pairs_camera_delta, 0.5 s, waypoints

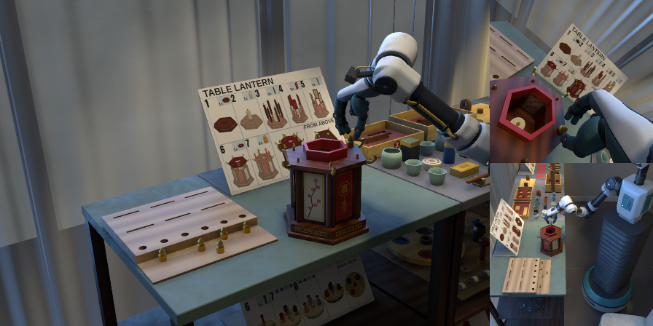R 240 -73 1274, 3 90 44, -54 -35 77, 22, tips 15 28 124, 23 65 126, 6 65 125, -10 40 66, -22 40 58. Base. Camera 611, -5 -93 -36

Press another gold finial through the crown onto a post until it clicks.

position x=-90 y=-9 z=-53 rotation rx=-2.1 ry=-11.9 rz=-5.5 grip=-1 thumb thumb_x=+0 thumb_y=+0 thumb_z=+0 index index_x=+0 index_y=+1 index_z=+0 middle middle_x=+0 middle_y=+0 middle_z=+0 ring ring_x=+0 ring_y=+0 ring_z=+0 little little_x=+0 little_y=-1 little_z=+1 | base forward=+0 left=+0 turn_left=+0.0
